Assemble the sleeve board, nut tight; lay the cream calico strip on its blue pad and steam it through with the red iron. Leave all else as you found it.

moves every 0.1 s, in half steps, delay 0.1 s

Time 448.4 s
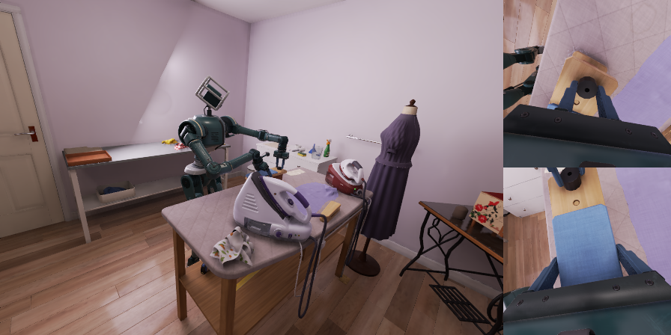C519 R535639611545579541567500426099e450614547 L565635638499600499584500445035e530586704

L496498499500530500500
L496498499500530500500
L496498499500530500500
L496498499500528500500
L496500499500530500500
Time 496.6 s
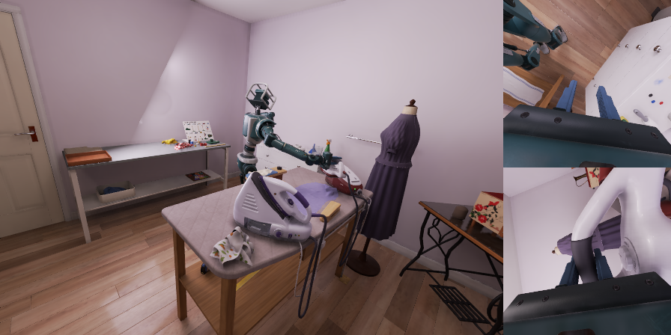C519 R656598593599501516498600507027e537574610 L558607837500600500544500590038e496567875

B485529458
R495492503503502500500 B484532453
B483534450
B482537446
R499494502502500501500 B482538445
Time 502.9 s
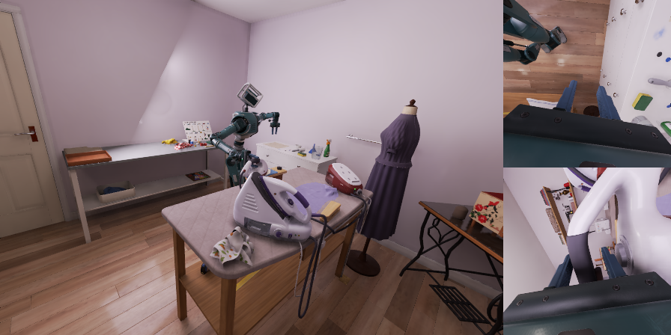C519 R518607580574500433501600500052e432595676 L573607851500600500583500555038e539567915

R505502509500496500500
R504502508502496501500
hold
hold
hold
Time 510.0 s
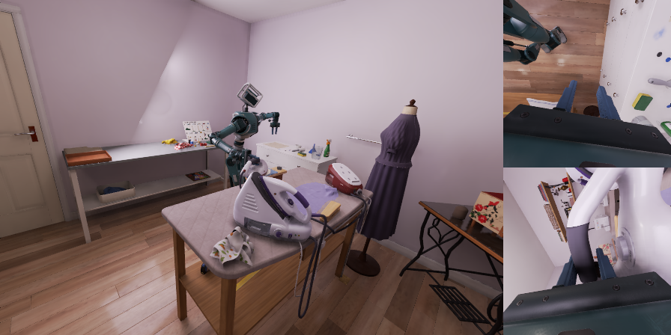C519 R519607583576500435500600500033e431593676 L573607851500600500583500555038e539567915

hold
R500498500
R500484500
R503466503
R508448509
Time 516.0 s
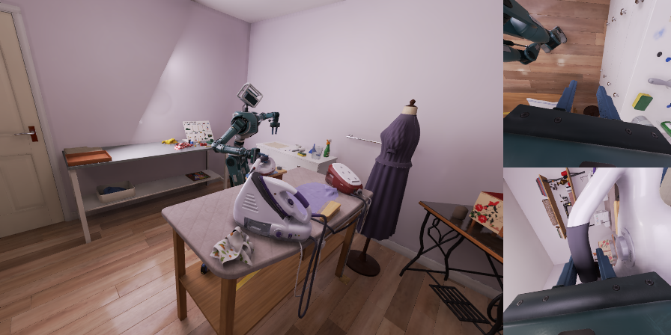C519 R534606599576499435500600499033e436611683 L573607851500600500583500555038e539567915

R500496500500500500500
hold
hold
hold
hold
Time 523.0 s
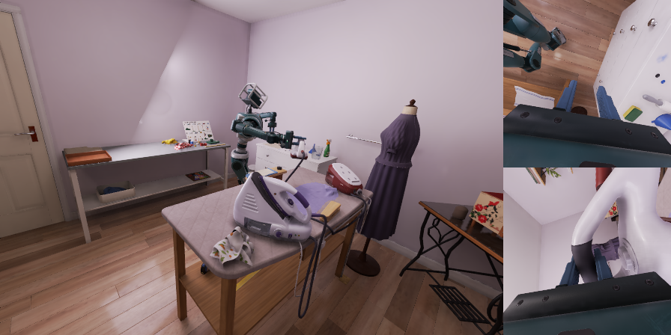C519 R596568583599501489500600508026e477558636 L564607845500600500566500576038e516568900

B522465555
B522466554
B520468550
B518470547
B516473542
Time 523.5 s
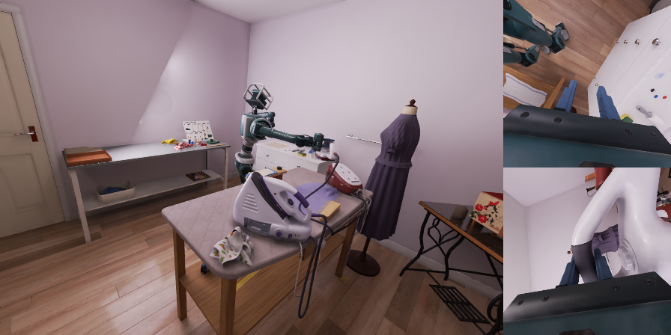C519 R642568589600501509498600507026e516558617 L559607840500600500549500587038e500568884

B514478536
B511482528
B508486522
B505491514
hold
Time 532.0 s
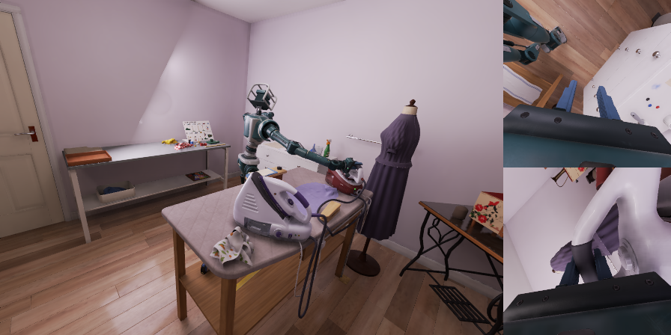C519 R704609608598502520491593537026e582588622 L556607837500600500539500592038e492568872

hold
R499496502503500500500
hold
R499500502498500499526
R498504499
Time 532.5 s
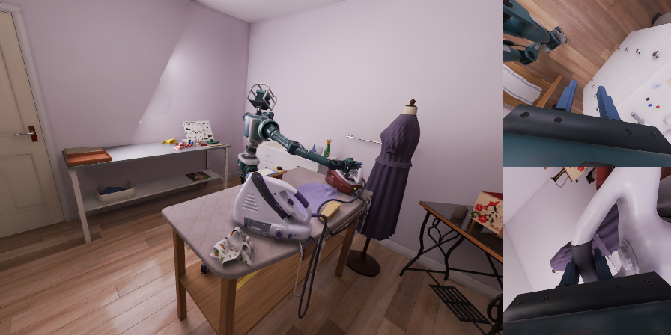C519 R704609608598502520490593536026e581588622 L556607837500600500539500592038e492568872

R498506499500500497500
hold
hold
hold
hold
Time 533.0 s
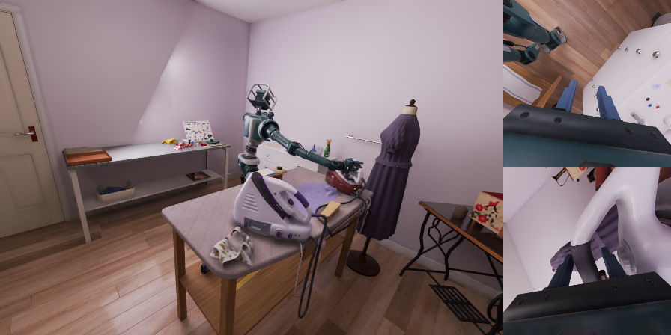C519 R704609608598501520492593536052e582589622 L556607837500600500539500592038e492568872

hold
R501500498
R501500496
R501498496
R501498496
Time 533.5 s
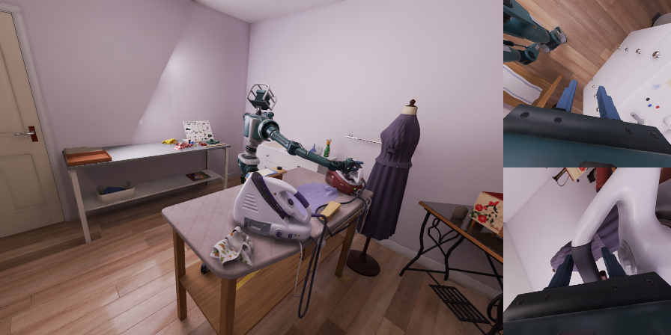C519 R704609607598501520492593536052e582589622 L556607837500600500539500592038e492568872

R501498496
hold
hold
hold
hold
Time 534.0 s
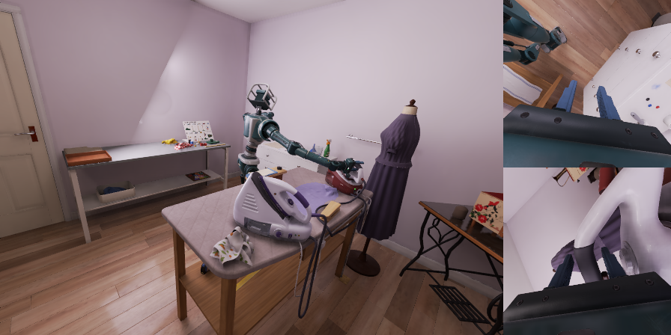C519 R704609607598501520492593536052e583589623 L556607837500600500539500592038e492568872

hold
R501504498
R504504498
R503502500
hold
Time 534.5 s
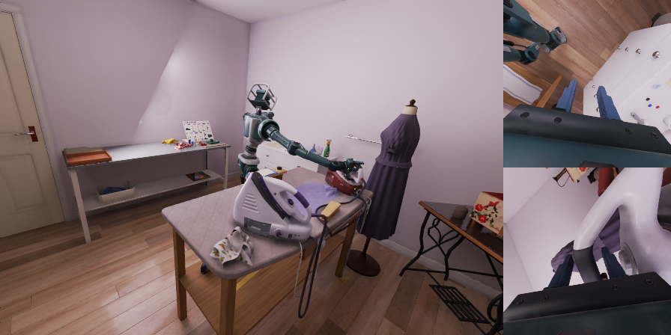C519 R704609606598501520492593536052e583589623 L556607837500600500539500592038e492568872

hold
R498500499
R494500498
R485500496
R474500494
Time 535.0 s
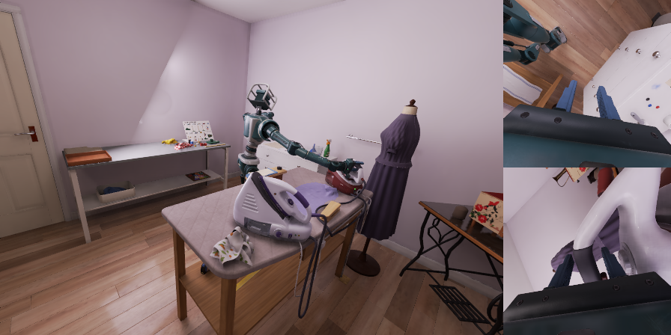C519 R703609606598501520492593536052e582589622 L556607837500600500539500592038e492568872

R462498492
R454498490498500499500
R446498489
R438498490
R431496490500498500500
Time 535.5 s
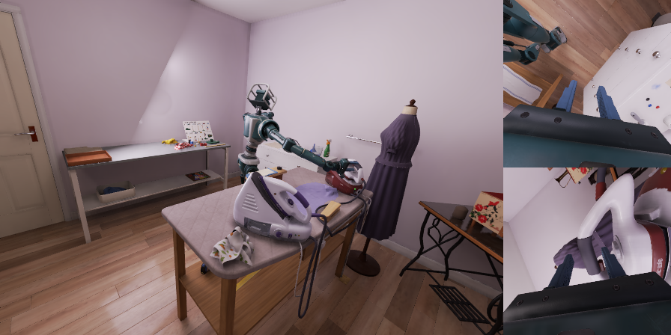C519 R689609603598501520492593535052e570579614 L556607837500600500539500592038e492568871

R426498489
R426498486
R443500487
R464500491
R482500493
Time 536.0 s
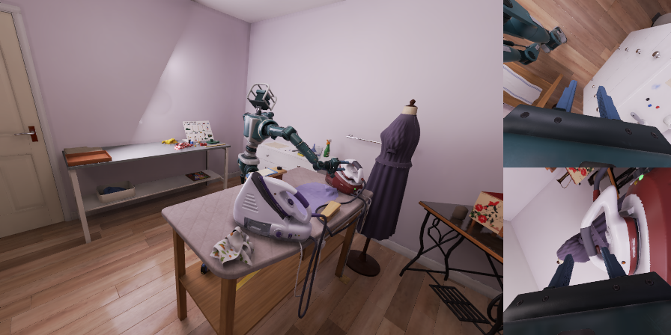C519 R674609600598501520492593536052e568561614 L556607837500600500539500592038e492568872

R494500498
hold
hold
hold
hold
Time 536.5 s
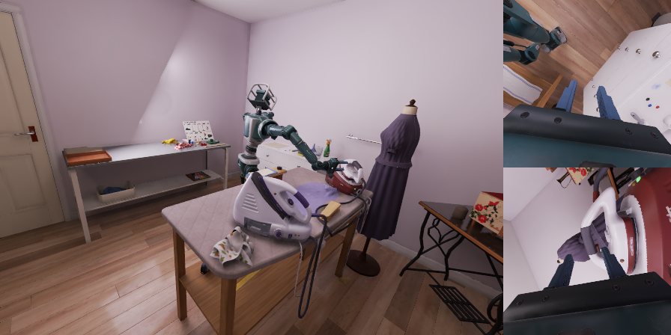C519 R672609600598501520492593536052e568559614 L556607837500600500539500592038e492568872

hold
hold
hold
hold
hold
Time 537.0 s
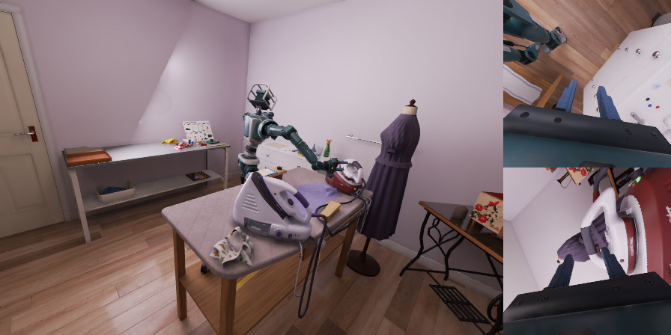C519 R672609600598501520492593536052e568559614 L556607837500600500539500592038e492568872

hold
hold
hold
hold
hold
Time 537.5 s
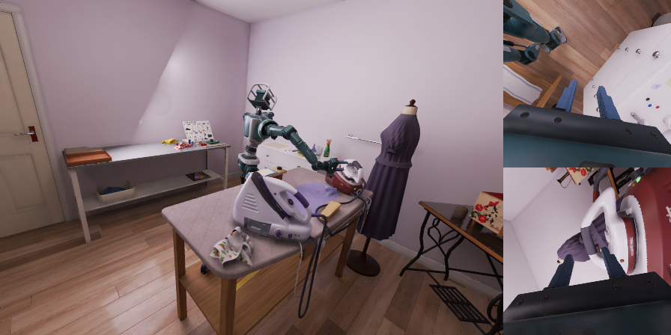C519 R672609600598501520492593536052e568559614 L556607837500600500539500592038e492568872

done
